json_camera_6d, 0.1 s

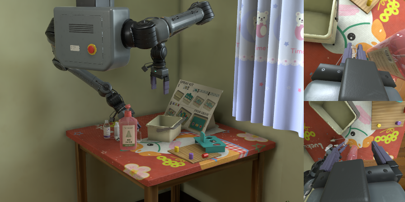R 43 -64 2274, 3 93 37, 61 28 -74, 94. L -83 150 2375, 65 75 -12, -42 22 -88, 17. Base. Camera 815, 0 -97 -24
{"right": {"position": [0.043, -0.064, 2.274], "rotation": [0.791, -0.247, 0.560, 0.612, 0.281, -0.740], "gripper": 0.094}, "left": {"position": [-0.083, 0.150, 2.375], "rotation": [0.637, -0.618, -0.460, -0.420, 0.222, -0.880], "gripper": 0.017}, "base": [0.000, 0.000, 0.000]}

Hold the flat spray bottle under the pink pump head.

{"right": {"position": [0.008, -0.057, 2.265], "rotation": [0.690, -0.303, 0.658, 0.723, 0.252, -0.643], "gripper": 0.054}, "left": {"position": [-0.085, 0.119, 2.367], "rotation": [0.629, -0.573, -0.525, -0.490, 0.231, -0.840], "gripper": 0.000}, "base": [0.000, 0.000, 0.000]}
